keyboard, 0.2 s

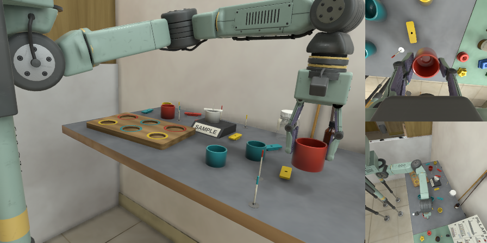R 261 170 465, 1 100 0, 83 -1 -55, 57. Base. Camera 273, 2 27 96, 100 -6 0

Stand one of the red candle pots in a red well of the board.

> a13 r24 w36 x6
